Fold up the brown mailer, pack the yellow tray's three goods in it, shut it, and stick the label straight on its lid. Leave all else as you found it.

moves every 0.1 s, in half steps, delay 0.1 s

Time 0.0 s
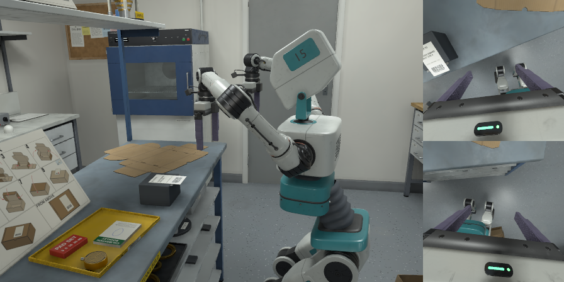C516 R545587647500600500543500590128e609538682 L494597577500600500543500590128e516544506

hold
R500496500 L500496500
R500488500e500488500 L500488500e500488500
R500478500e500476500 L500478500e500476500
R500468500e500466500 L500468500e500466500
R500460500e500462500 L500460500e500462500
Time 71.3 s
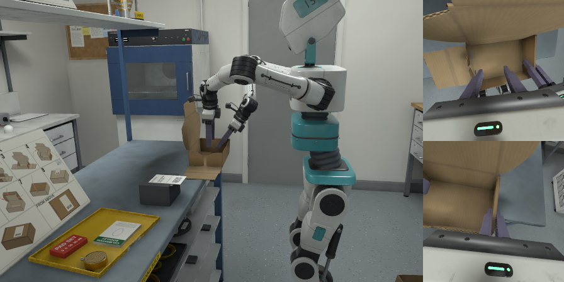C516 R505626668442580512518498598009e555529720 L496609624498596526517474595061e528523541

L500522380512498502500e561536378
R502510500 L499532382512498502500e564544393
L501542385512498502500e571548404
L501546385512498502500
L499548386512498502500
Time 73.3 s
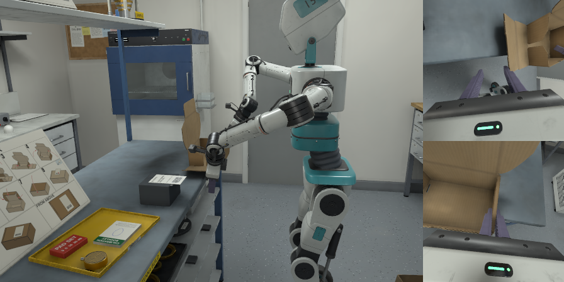C516 R505626668442580512518498598009e555529720 L498634571494579561515440578060e561550496

L483434544506502499500e484482510
L477440551e473482516
L474448557e466482521
L470452560e461478526
L471458562500498500500
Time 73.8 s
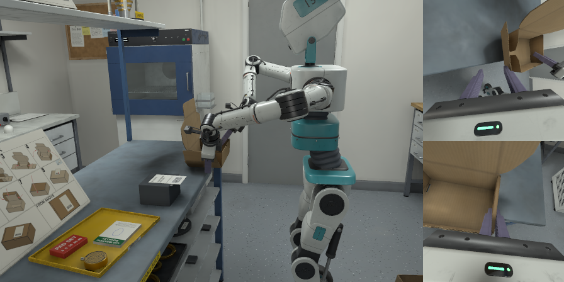C516 R505626668442580513519498598009e555529720 L494618583495576565515436576060e556545498

L479466563498498500500
L490474561494500501500
L498480560491500503500
L503490557491500503500e470472532
L507500554492500501500e472472532
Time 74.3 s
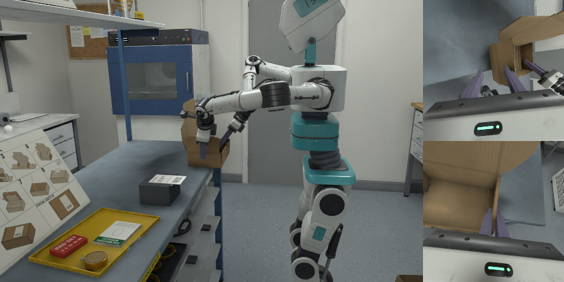C516 R505626668442580513519498598009e555529720 L490609600495579561515440578060e546539507

L506508548494500501500
L507514546496500501500
L505516543494500501500
L503520541489500502500
L502526535477498506500
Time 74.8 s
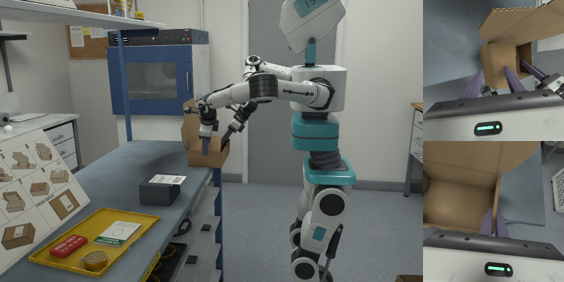C516 R505626668442580513519498598009e555529720 L492611613494583556516446582060e538534516

L502534525467496513500
L502540512464494520500e470466570
L502544500465494529500e477484553
L504540490472492536500e482504536
L505536483479492541500e484518526
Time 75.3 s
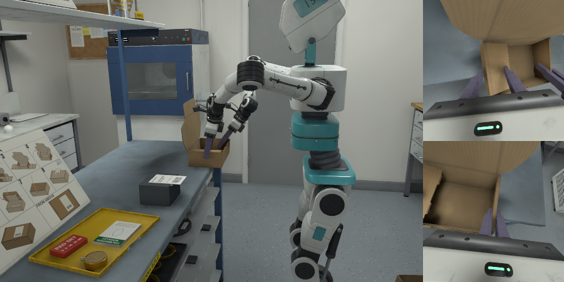C516 R505626668442580513519498598009e555529720 L493620618478593531519473594061e530526532

L506530477483492540500
L505526472486494536500e486530514
L502518474488498526500e489534504
L499512480489498516500e492528501
L498506488
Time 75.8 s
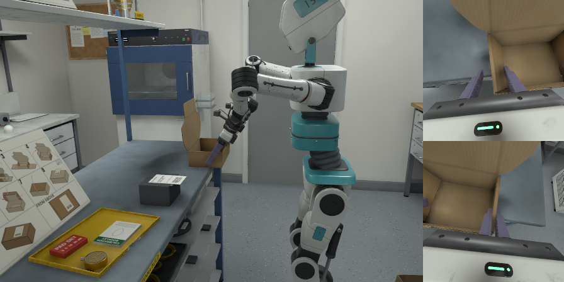C516 R505626668442580512519498598009e555529720 L494626613447583516520494598061e526533537

hold
hold
R498500500500500500500
L498502498
hold
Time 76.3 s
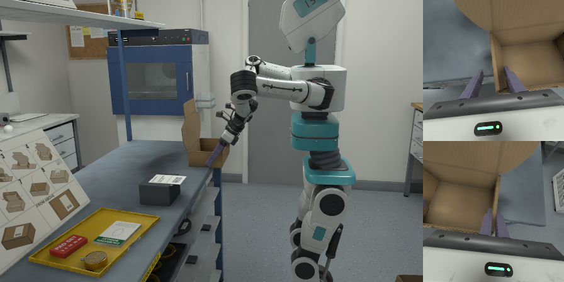C516 R505626668442580512519499598009e555529720 L494627611444582513519497598061e526535537

hold
R500500500502500500517 L500500498496500501460
R500502502 L500500500493500503460
R502504502502500498500 L500500500487500504460
R504506503505498497500 L500500500483502503500
R512494502 L498500498481502505470
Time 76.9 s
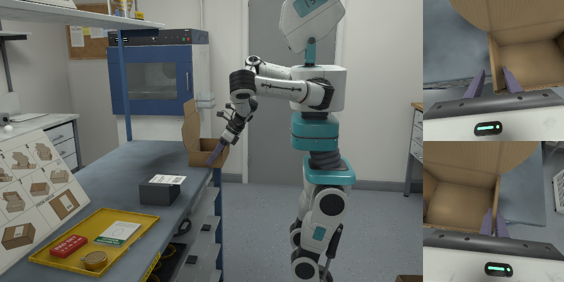C516 R505626667442580512518499598017e555529720 L494627612443582510519502598040e525534541

R520476499 L499502496479500505500
R533452495 L499504494475498506500
R542438491e519454505 L497504495477498506500
R537438482499500496500e519452497 L497506495479498505500
R523448469495500491500e514460490 L499508496484500501500
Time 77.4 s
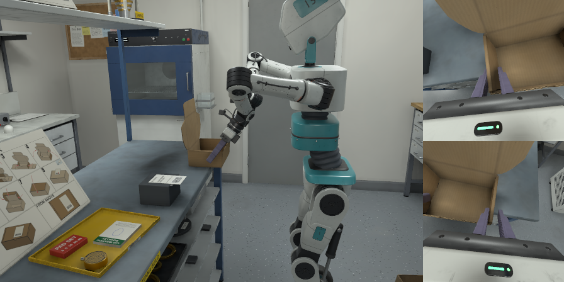C516 R512617666442581513518497598026e558523721 L494625612440580501520514597021e523532549

R494466448493500483500
R465484427488500474500 L499506496494500499500
R444496410483500467500 L498508498500500498500
R435502402482498463500 L500506498507500497500e504500490
R435504402482498464500 L500504500511500496490
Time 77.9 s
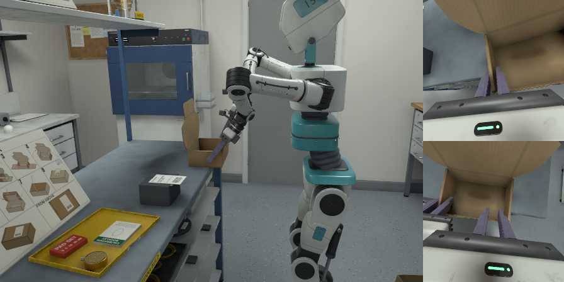C516 R508609651459591506518502598026e555519713 L494626612439579500520515597015e523533549

R436502406483498467500 L500504500511500496494
R441504415485500469500 L500504500509498497500
R448506424486500473500 L500504498504500499500
R458510438489500480500e480544414 L500502500500500498500
R469520454492500485500e491538430 L500502500498500500495
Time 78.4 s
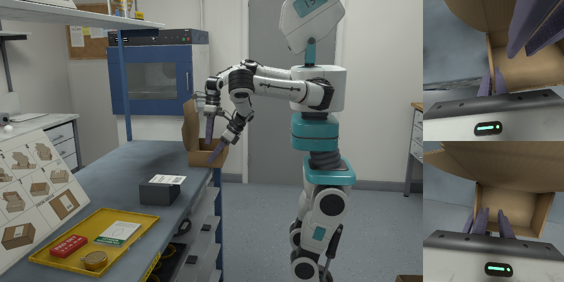C516 R492610626489599492519510598026e545534691 L494626612442581510520503598010e525534542

R478530472493500491500e494532450 L502502500498500500495
R489532490e495522479 L502502500498502500495
R496530499e498516500
R500530502
R500534502
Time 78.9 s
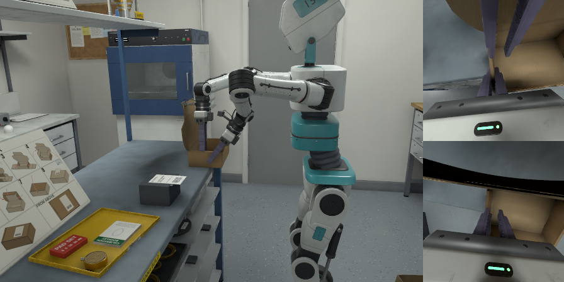C516 R488615619497599486520514597026e543541680 L494626612442581510520502598009e525534541

R498500500500500500500 L498502500500500500500
hold
hold
hold
hold
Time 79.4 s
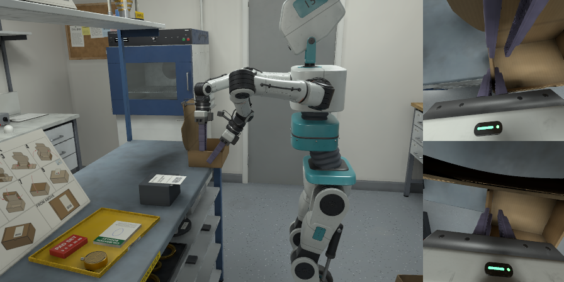C516 R488615619497599485520515597025e543541681 L494626612442581510519501598009e525534541

R500530502504500499500 L500502502
R502548502 L502502502496502501500
R501538504
R501522504506500499500 L502500502496502499500
R502502502
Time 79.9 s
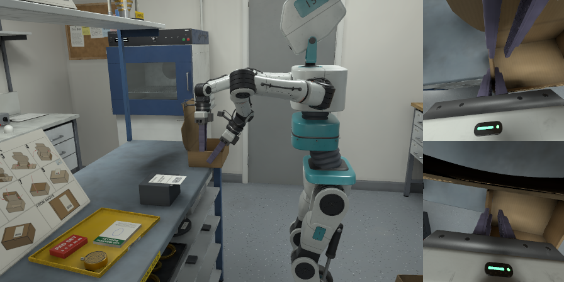C516 R488616619497599484519516597026e543542681 L494626612442581510519502598009e525534541

R502482502e502480488
R502474502
R502474502
hold
hold
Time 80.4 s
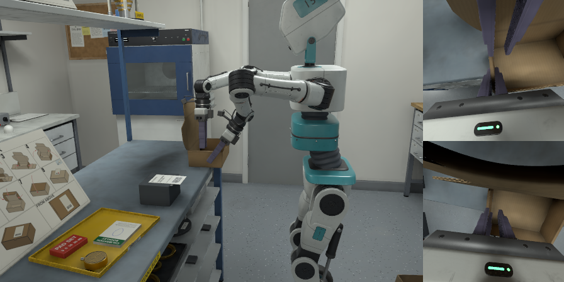C516 R488612619498599487520513597026e543539680 L494626612442581510519502598009e525534541

R498500500
hold
R500500500
hold
R500506502
R500512502
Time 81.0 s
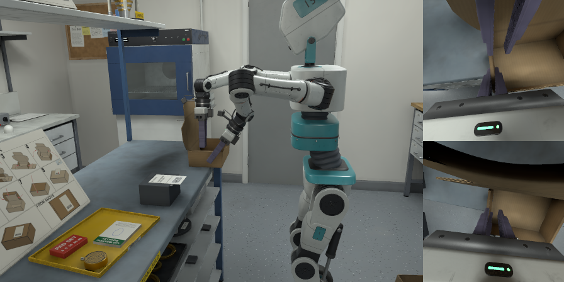C516 R488611619497599488520513597026e543538680 L494626612442581510520502598009e525534541

R500522500
R500526500
R500528500
R500526502 L500502500
R502534502
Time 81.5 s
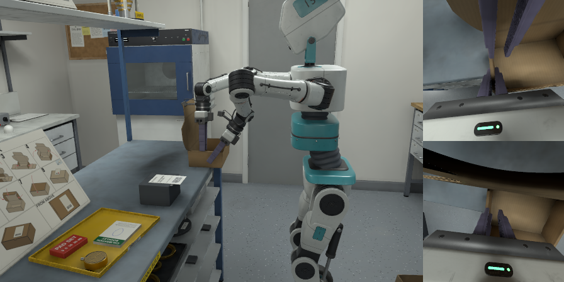C516 R488615619497599487520513597026e543541680 L494626612442581510520502598009e524534541

R502542500
R502546500
R502550502
R502550502
hold
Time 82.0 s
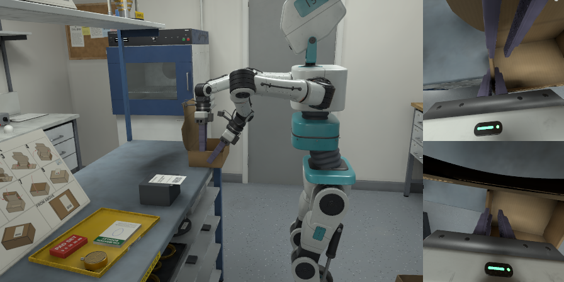C516 R488616619497599484520516597026e543542681 L494626612442581510520502598009e524534541

hold
hold
hold
L496504499500500500500
hold
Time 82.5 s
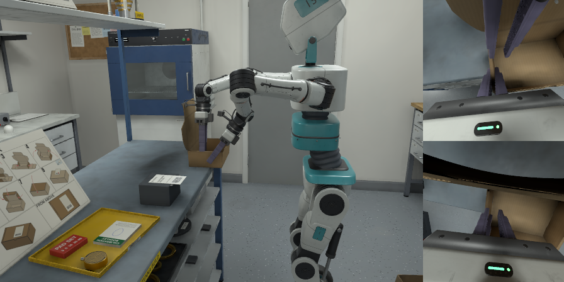C516 R488616619496599484519517597026e543542682 L494626612442581510520502598009e524534541

hold
hold
L494504499500500498500
hold
hold
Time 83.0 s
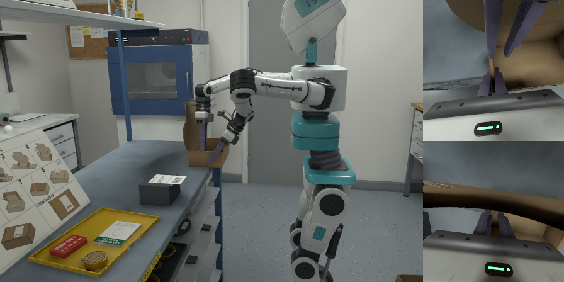C516 R488616619496599484519517597026e543542682 L494626612442581510519501598009e525534541

hold
L494504499498500500510
L494504499498500500503
hold
hold
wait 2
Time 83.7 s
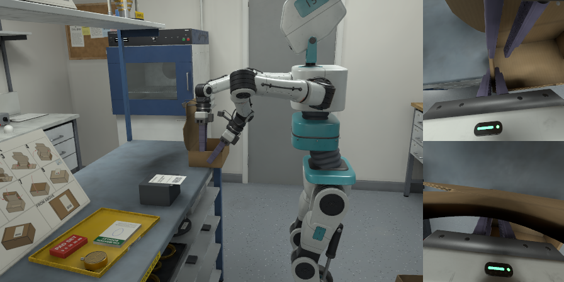C516 R488616619496599484519517597026e543542682 L494626612442581510519501598012e525534541

hold
hold
L496504499
hold
L494506499498502500500
hold
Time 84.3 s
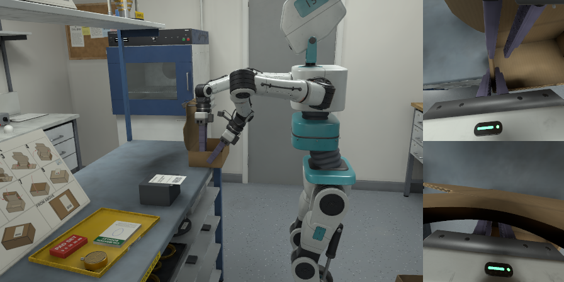C516 R488617619496599484519517597026e543542682 L494626612442581510519502598012e524534541

L494506499498500500500
hold
hold
R501540504 L494504499500500498488
R501532504
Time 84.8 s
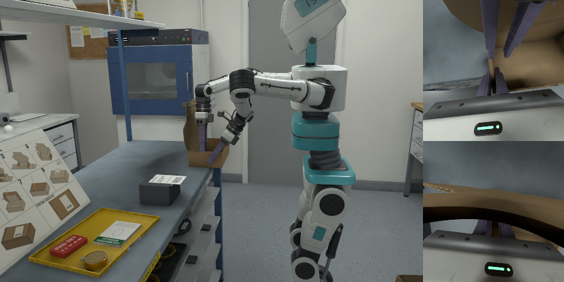C516 R488617619496599484519517597026e543542682 L494627612442581509520503598012e524534542

R502518502 L494504499500500500500
R502502502
R502490502
R502478500 L498502498
R502474500
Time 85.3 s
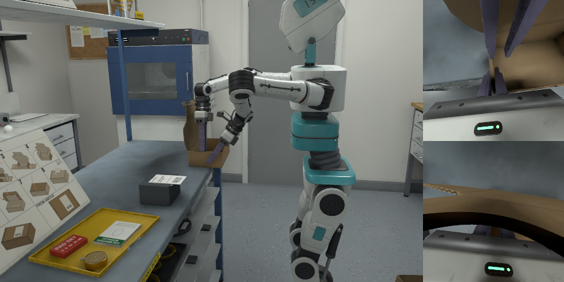C516 R488615619497599487520514597026e543541681 L493627612442581510520502598009e524535541

R500480500
hold
hold
hold
hold
R507492507 L495502495
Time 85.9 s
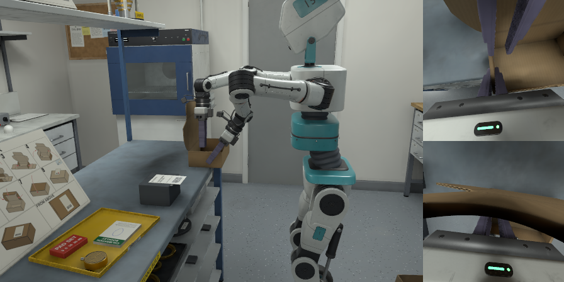C516 R488611619497599488520513597026e543539680 L493627612442581510520502598009e525534541

R515482517500498500500 L485500491
R531470535500490502500e508468562 L468498483
R548466553499476504500e514462589 L455500476e508508475
R565468570499456508500e524468613 L448502473498500500500e510520465
R578474580498440510500e536474624 L446502471
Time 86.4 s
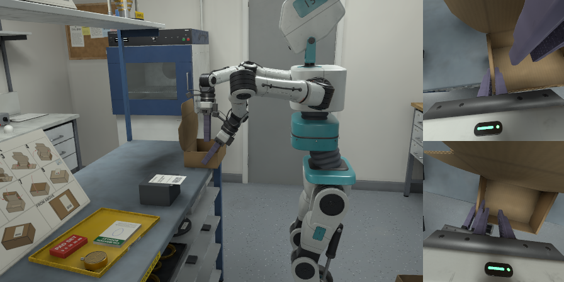C516 R494605627496599487511513599026e545533693 L487627609442581510520502598009e526535537

R583476585498430512500 L444500470
R587478587500426512500 L444500470498500502500
R587480587500424512500 L444502470
R587478585500424510500 L444502470
R589478586500424510500 L444500472e504510488
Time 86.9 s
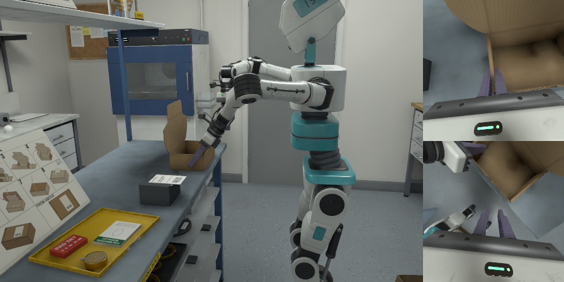C516 R516598649493598482449512585026e559530726 L472627601442581511522502598009e529537530

R589480588500426512500e590510590 L444500470498500500500e506516489
R585480585500428512500 L446502471
R579482576500432510500 L450500473498500502500
R559488558501448506500 L463500482
R538492539501466504500 L476502486
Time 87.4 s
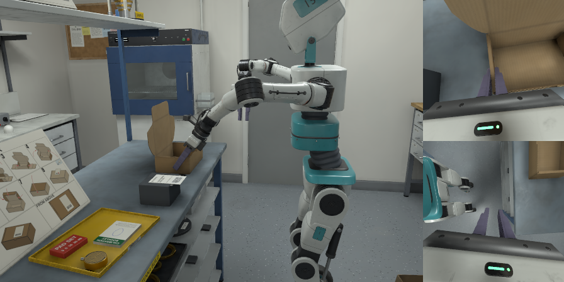C516 R539593671494597478406502535026e583534749 L458627594442581511522502597009e530540527

R519496519502482502500 L487502492
hold
hold
hold
hold
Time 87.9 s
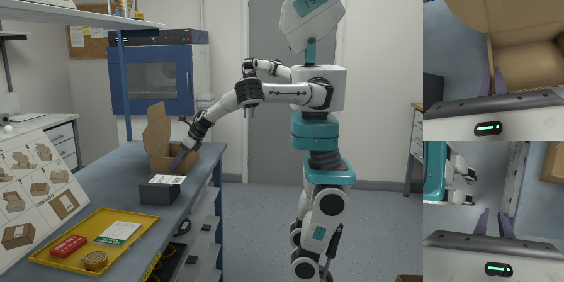C516 R545591676495597477402499520026e590536753 L454627592442581511522502597009e530540527

L500500500
L502498502
hold
L502500502
hold
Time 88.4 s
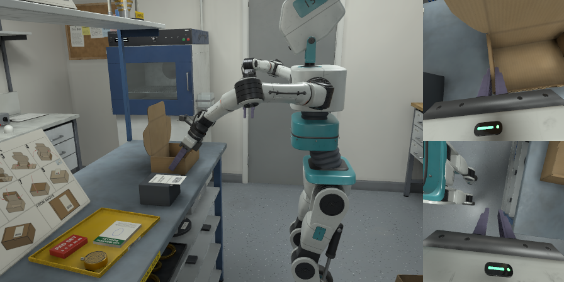C516 R545591676495597477402500520026e590536753 L455626592442581511522503598009e529540527

hold
L500500500498500500521
hold
hold
hold
hold
